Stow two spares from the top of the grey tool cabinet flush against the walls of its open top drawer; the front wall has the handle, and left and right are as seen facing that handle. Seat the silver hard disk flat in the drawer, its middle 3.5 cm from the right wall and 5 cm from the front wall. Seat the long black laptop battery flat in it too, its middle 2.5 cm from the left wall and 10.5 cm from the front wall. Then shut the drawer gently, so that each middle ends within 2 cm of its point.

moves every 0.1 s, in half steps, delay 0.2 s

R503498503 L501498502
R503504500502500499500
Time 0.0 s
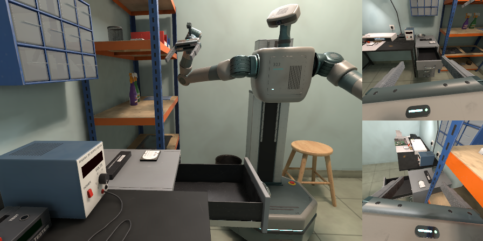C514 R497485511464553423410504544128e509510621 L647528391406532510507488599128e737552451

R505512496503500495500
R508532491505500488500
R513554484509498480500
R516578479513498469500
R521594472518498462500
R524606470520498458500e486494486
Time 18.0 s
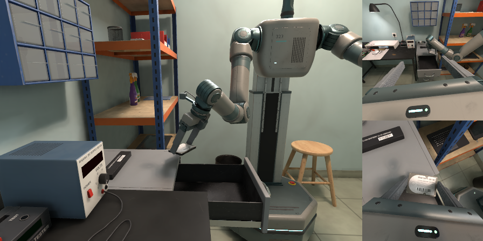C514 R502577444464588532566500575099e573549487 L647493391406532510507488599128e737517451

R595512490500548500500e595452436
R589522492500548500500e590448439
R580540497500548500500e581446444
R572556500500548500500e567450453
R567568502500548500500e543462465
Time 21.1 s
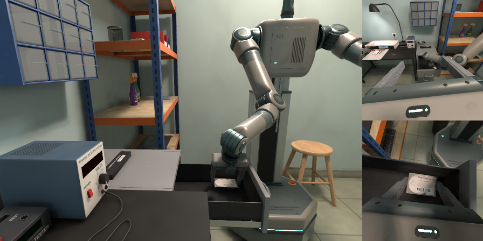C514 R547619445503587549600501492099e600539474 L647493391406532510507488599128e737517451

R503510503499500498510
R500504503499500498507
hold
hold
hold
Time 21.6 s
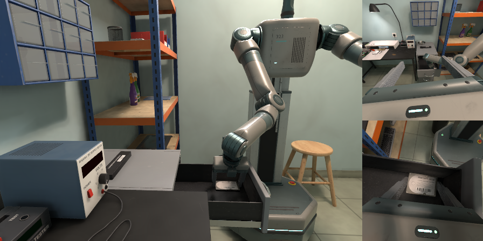C514 R548622446504587548600500492099e600540475 L647493391406532510507488599128e737517451

hold
R498498501500500497500
R498492501500500484500
R498484501498500473500
R500482500496500470500
R503486500498500476490
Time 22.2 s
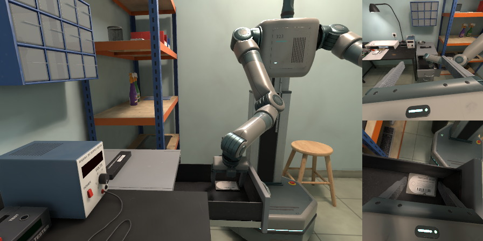C514 R547621446507587549600496492106e597539474 L648493391406532510507488599128e737517451

R506492501
R506496501499500493482
R507500502
R507500502500500500492
R508502501
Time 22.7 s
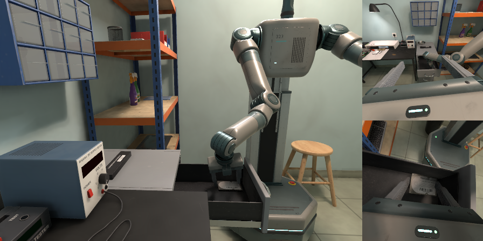C514 R548620446519586548598483493087e593538472 L647493391406532510507488599128e737517451

R508500501
R508500501
hold
R504498502
hold
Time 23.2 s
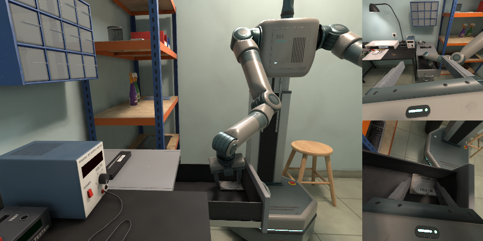C514 R550620446518586548598483493079e595538472 L647493391406532510507488599128e737517451

hold
hold
R498494501
R496488501
R487472497497500500500
R478454492e495482481
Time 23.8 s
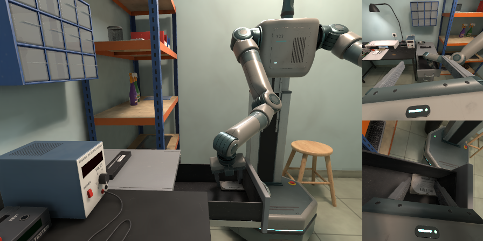C514 R550620446519586548598483493079e595538472 L647493391406532510507488599128e737517451

R464432481496502501500
R452414472494502502500
R437404467488502502500e477460459
R424398464483500504500e481442446
R411398470478502505500e482424434
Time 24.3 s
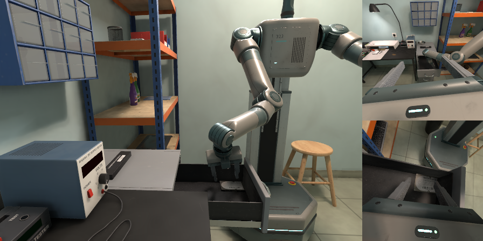C514 R544608443518587545598483492079e594534468 L647493391406532510507488599128e737517451

R401402477475502507500e478424438
R394406484474502509500e469426443
R390410489471502508500e459432453
R384416491469502510500e446444462
R380428492469502510500
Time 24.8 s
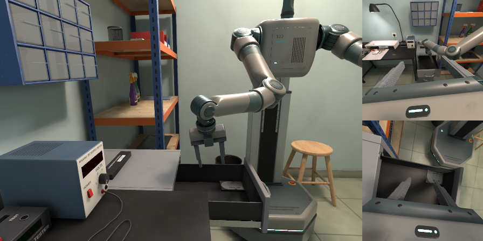C514 R525589437515594529599486494079e589519456 L647493391406532510507488599128e737517451

R371446494469502510500
R367464495468502508500
R361478497468504508500
R357486498466504509500
R355488500466504509500e388484514
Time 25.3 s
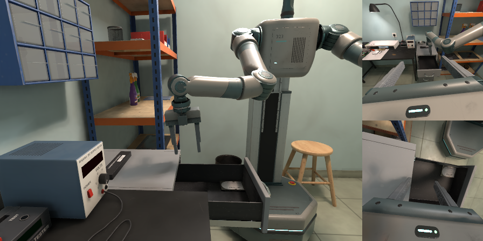C514 R500577435510599507599490495079e572513453 L647493391406532510507488599128e737517451

R355490500466502509500e387480520
R355490500466502509500
R355490500468504511500
R355490500468504511500
R358490497468504511500
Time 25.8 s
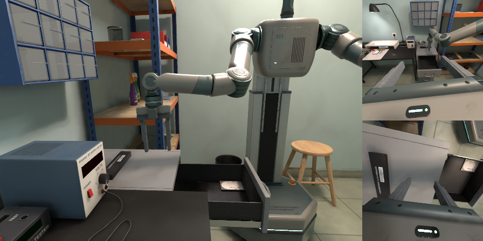C514 R470575434505599484600494495079e548510457 L647493391406532510507488599128e737517451

R369490498469502510500e389474547
R385490498472502507500
R412490500478502505500
R440492500485502504500
R467494501
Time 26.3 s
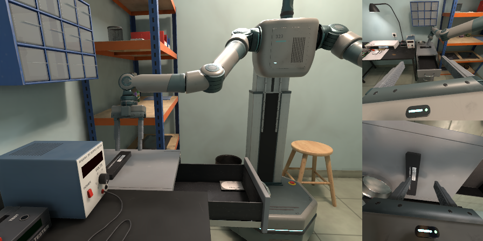C514 R443574433499593464600499493079e526505467 L647493391406532510507488599128e737517451

R487496500
hold
R501498502498500501500
hold
hold
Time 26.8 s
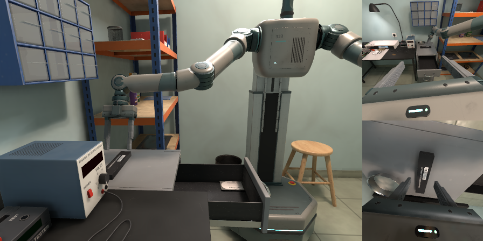C514 R437573433497592460600500493079e523504470 L647493391406532510507488599128e737517451

hold
hold
hold
R506496501
hold
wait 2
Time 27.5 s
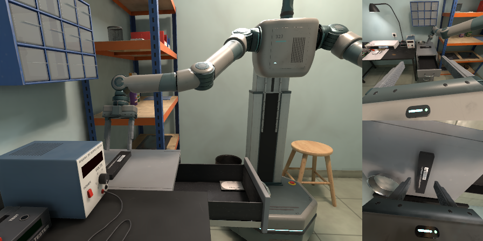C514 R437573433497591460600500493079e523505469 L647493391406532510507488599128e737517451

hold
R503506497
R501516492
R500534484
R499546480500502500500
R498548478
R499544480
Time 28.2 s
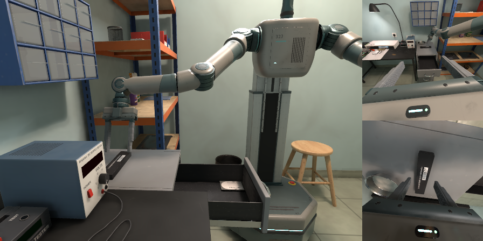C514 R437577431497592460600500493079e522506471 L647493391406532510507488599128e737517451

R500532487
R501522492
R502510496
hold
hold
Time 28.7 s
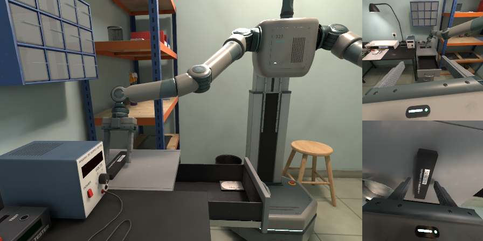C514 R436585428497592460600500492079e520508474 L647493391406532510507488599128e737517451

R503496500498500501460
R501496502498500501460
R501496502500500500460
R501496502500500500460
R503496503500500500490
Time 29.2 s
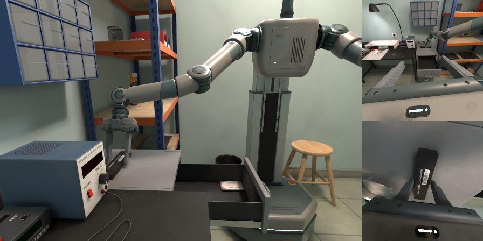C514 R436586428497591459600500492047e520508474 L647493391406532510507488599128e737517451

R503496503500500500490
R504496502500500500490
hold
hold
hold
R501496502
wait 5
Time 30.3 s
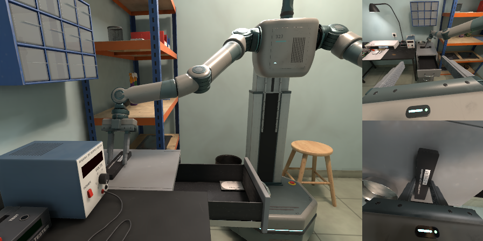C514 R436586428497591459600500492048e520508474 L647493391406532510507488599128e737517451

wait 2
R503488503
R504480502
R514460499500494500500
R530446496500488500500e523480468
R555440491500478500500
R577448486500468500500
R593466481500460500500
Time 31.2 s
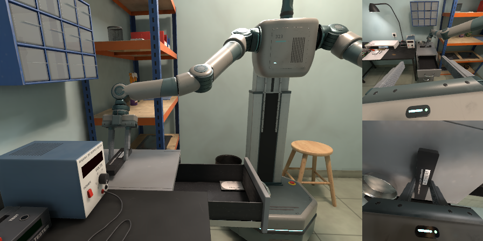C514 R440579427499591459600500497048e524506470 L647493391406532510507488599128e737517451

R599482479500454500500
R602494479500452500500
R603498480500452500500
R603498480500452500500e552516478
R604498479499450498500e553514480
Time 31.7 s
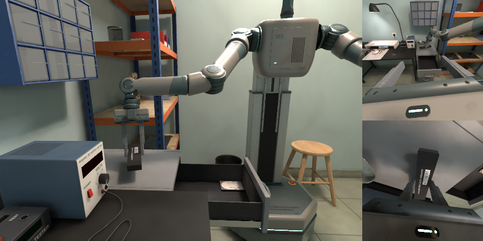C514 R459576423511592461596500528048e535509463 L647493391406532511507488599128e737517451

R604498479499450498500e553514483
R604500479500450500500e551516484
R603500480500452500500e553516485
R603500478500452500500e551514487
R602498479499452498500e552514488
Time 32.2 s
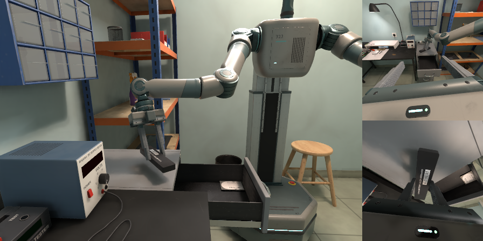C514 R478576419522592467582500557048e545512460 L647493391406532510507488599128e737517451

R602498479499452498500e551512489
R603500480499452498500e552514491
R603500480500452500500e554512490
R603500480500452500500e553512493
R603500480500450500500e553510493
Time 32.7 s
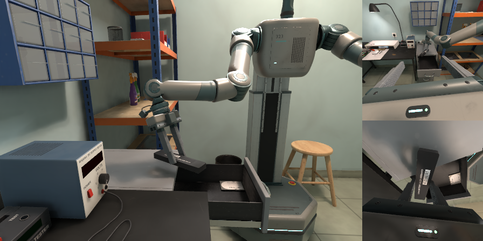C514 R501577414533592477556500583048e559516457 L647493391406532510507488599128e737517451

R602508479500452500500e547512495
R597520480499454498500e543512499
R587546480499456498500e535518505
R580570481499460498500e523522509
R567590481500466500500e510524515
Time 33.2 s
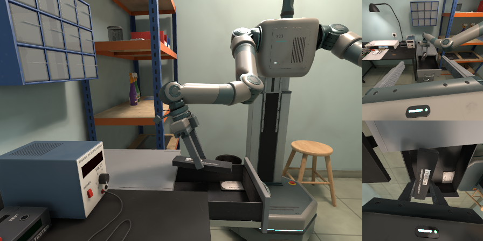C514 R521581409539592490525500597048e569519457 L647493391406532510507488599128e737517451

R559598483500476500500e501524517
R543600486500486500500e488522517
R533598486e480520516
R524594488e471516516
R522588489e466512515
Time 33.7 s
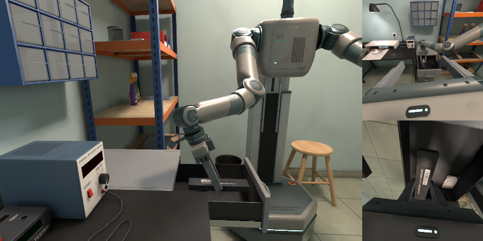C514 R532601405540591498508499600048e570524460 L647493391406532510507488599128e737517451

R516568492
R512546496
R507524496
hold
R501500502
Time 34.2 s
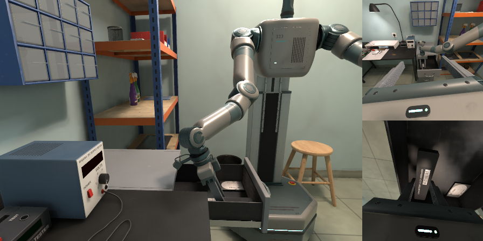C514 R535615403540591497508500600048e565526463 L647493391406532510507488599128e737517451

hold
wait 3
R498496501
hold
hold
hold
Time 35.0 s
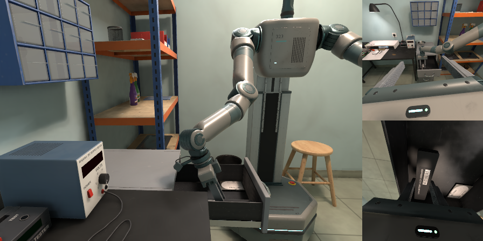C514 R536616403540591497508500600048e565526463 L647493391406532510507488599128e737517451

hold
R503500500
R503506497
R506514492
R510518490
R511518488
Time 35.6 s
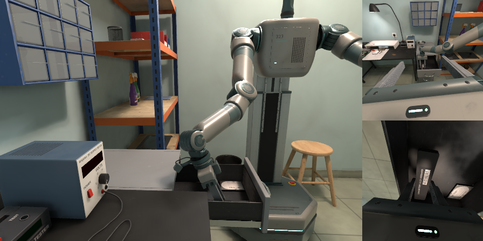C514 R536617402540591497508500600048e563525463 L647493391406532510507488599128e737517451

R509516492
R505510496
R504508499499500498510
R501502502499500498506
hold
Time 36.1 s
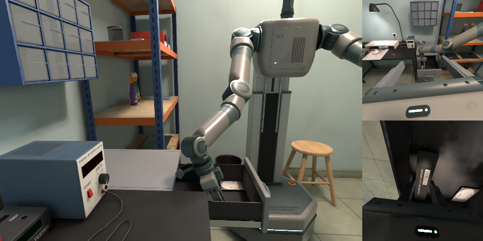C514 R537621400540591497508500600048e558524463 L647493391406532510507488599128e737517451

hold
hold
hold
R503496503498500501500
R503490503488500502500
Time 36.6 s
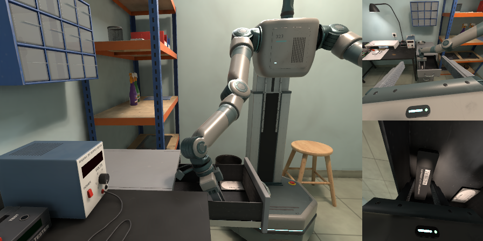C514 R537622400541591497508500600054e557524464 L647493391406532510507488599128e737517451

R503486503477500503500
R502484506466500502500
R502480506460500504500
R501482507457500504500e578536519
R501482504457500504500
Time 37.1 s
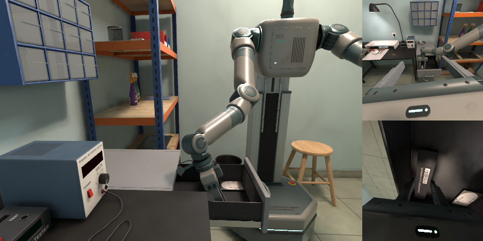C514 R537620400539590482508516598054e571531466 L647493391406532511507488599128e737517451

R500488503461500503500
R500492503471500503494
R498496501483500501500e508518516
R501498494493500501493
R498500491497500500500
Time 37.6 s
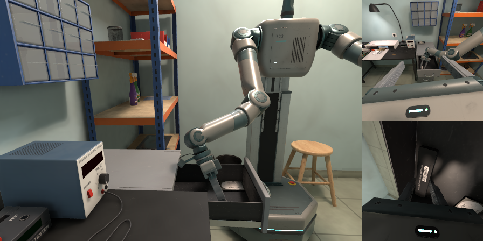C514 R537617401537584461507540592048e582536470 L647493391406532511507488599128e737517451

R498502488500500500494
R498502488
R501502489
R500500490
R499500493
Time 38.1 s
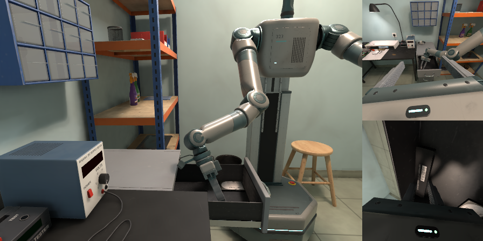C514 R537618398537584460507540591035e580536470 L647493391406532510507488599128e737517451

R501498494
R500498497
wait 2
R500492503
R501482507
R501462517498496504500
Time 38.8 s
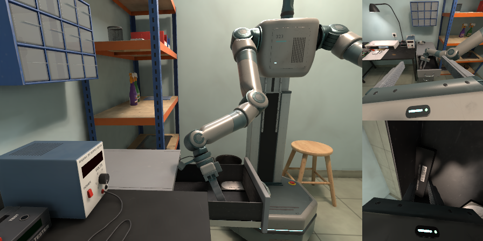C514 R537618397537584460507540591035e579536470 L647493391406532510507488599128e737517451

R506440526498490507496e530514514
R509418534499482514500e535532533
R516406539498474520500e531546550
R525408537497468525500e522552559
R532418533497464528500e513552564
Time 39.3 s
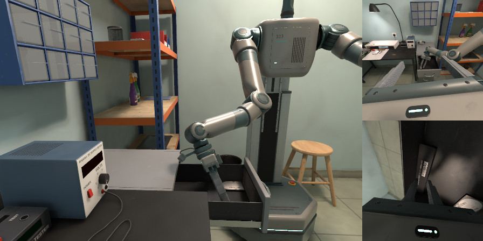C514 R537608401535585462500541591031e586540474 L647493391406532511507488599128e737517451

R537430529498462530500e502550566
R540440527498462530500e490548567
R540444527498460530500e478544567
R541448525498460530500e466542566
R543452527498460530500e458538565
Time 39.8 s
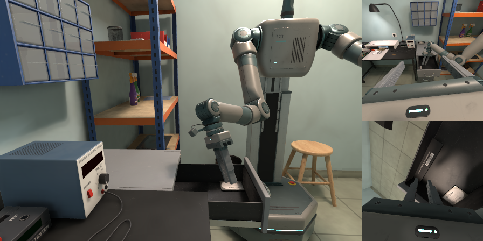C514 R543594407526591467472539588031e588549484 L647493391406532511507488599128e737517451

R546458527498462530500e449534565
R550468526498462530500e442530565
R556478527498462530500e439526565
R561488527498460530500e434522562
R564494528498460530500e435516556
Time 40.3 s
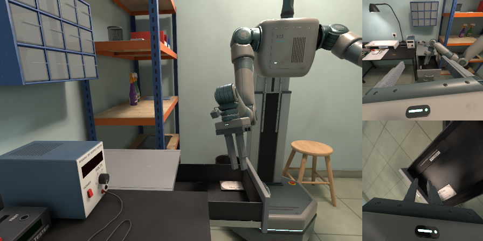C514 R553584412511595472439529574031e577558501 L647493391406532511507488599128e737517451

R565498529498462530500e440512547
R565498529498462530500e441506538
R565500529498462530500e456504531
R564502528498462530500
R559510524498462530500
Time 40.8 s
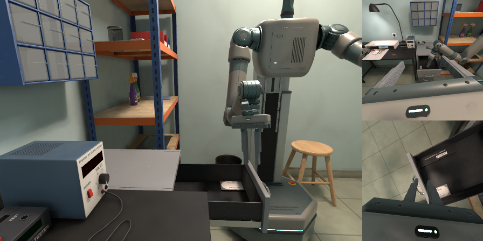C514 R565583418497596472417513554031e565560511 L647493391406532511507488599128e737517451

R553520521498462530500
R546534519498462530500
R543544514498462530500
R536552509497464528500e492506525
R528560506497466525500e493504523
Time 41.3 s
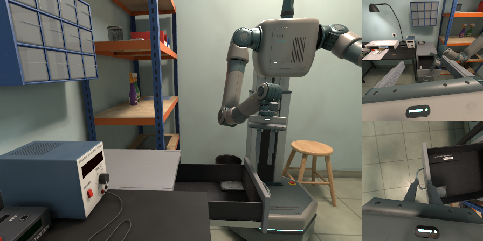C514 R577587422484594469405494530031e562561516 L647493391406532510507488599128e737517451

R516570497499474521500
R503578487498480517500
R491578479499486511500
R485572479498490507500
R485560481
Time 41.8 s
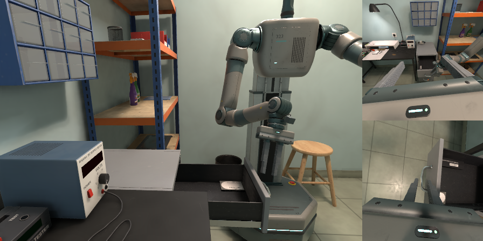C514 R581600421475590464403477511031e560561519 L647493391406532510507488599128e737517451

R487546485e502500499
R490532488
R494520492
R496512495
hold
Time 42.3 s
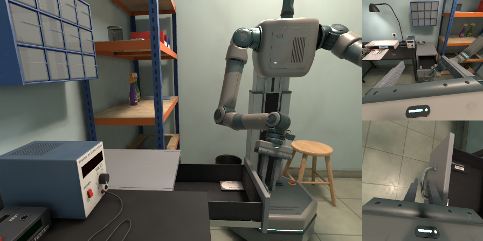C514 R578611417474589463403475508031e560561519 L647493391406532510507488599128e737517451

R500500500
R501498502500500500469
hold
hold
hold
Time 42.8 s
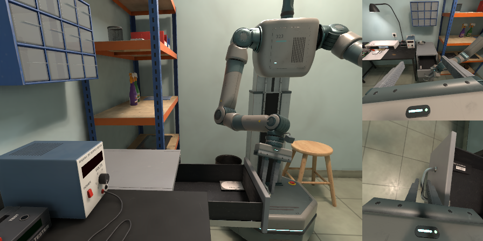C514 R578613417474589462403475508013e560561519 L647493391406532510507488599128e737517451

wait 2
R494498502
R487498503
R473498504
R455498505e459490500
R434498508e433480500
R417498509
